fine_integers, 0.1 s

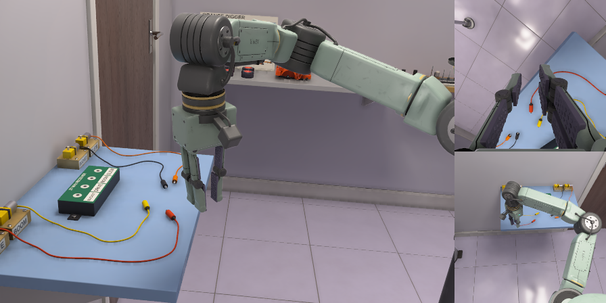R 686 155 122, -6 -7 -100, 80 60 -9, 24. Camera 620 812 459, 5 -93 -37, -100 -8 6
68561,15509,12203,-13941,-27903,1440,2446

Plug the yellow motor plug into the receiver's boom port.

70648,13471,11704,-14593,-27667,1331,2446
